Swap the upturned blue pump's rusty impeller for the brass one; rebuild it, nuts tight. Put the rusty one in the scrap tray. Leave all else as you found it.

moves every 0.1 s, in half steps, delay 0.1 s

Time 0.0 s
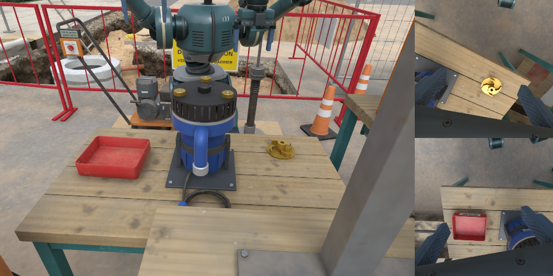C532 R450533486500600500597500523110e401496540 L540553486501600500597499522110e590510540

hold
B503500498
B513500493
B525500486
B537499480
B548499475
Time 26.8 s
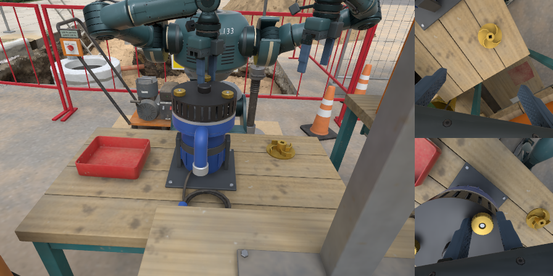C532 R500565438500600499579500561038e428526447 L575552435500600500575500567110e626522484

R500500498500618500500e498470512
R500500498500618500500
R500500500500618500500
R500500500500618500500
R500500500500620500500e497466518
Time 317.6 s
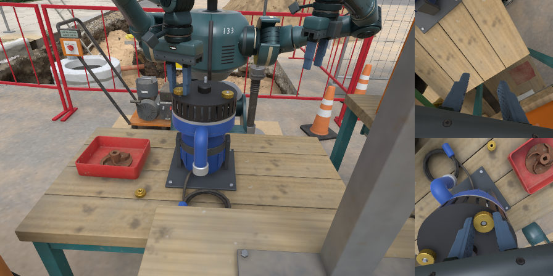C532 R484563412500600500422500562028e431498464 L575551436500600500577500564044e627527481

R500502500500618500500e506494504
R500502502500620500500e500500500
R500502502498620500500e504496502
R500500502498612500500
R500500502500570500500
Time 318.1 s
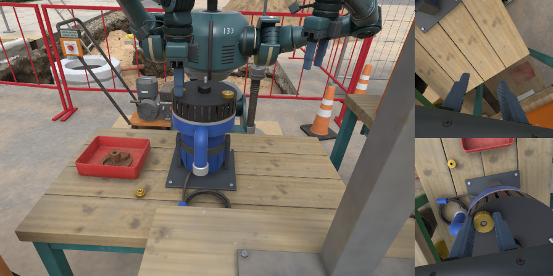C532 R484563412500600500508500600028e432497465 L575551436500600500577500564044e627527481

R500500502500526500500
hold
hold
R500500502500450500510
R500500502500400502509
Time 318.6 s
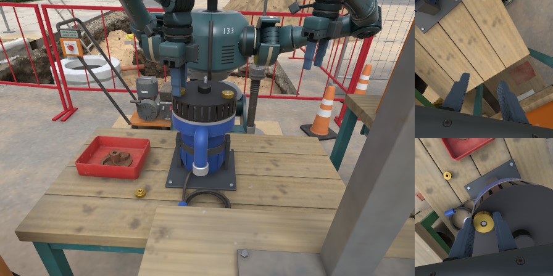C532 R484563412500600500516500599032e433496465 L575551436499600500577500564044e627527481

R500500500500380500500
R500500498502378500500
R500500498502380500500
R500500500500380500500e484524484
R500500500500382500500
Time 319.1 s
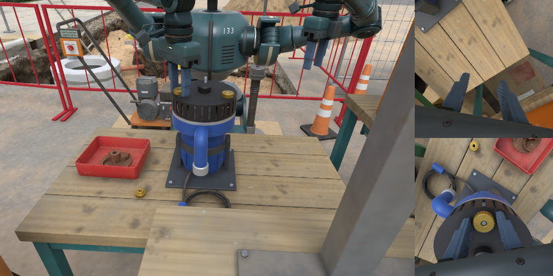C532 R484563412500600500419500558037e427504460 L575551436500600500577500564044e627527481

R500500500500382500500
R500500500500382500500
R500500500500380500500
R500500500500380500500e492522488
R500500500502380500500
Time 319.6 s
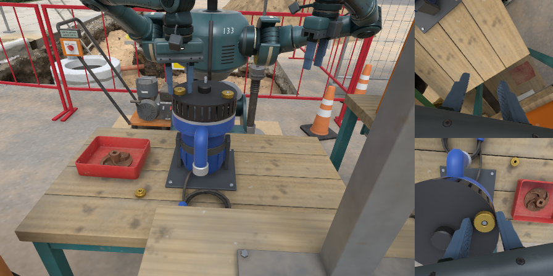C532 R484563412500600500412500453037e423511456 L575551436500600500577500564044e627527481

R500500500502380500500
R500502498500380500500
R500502500500380500500e496518490
R500500500500380500500
R500500500500380500500 L500500500
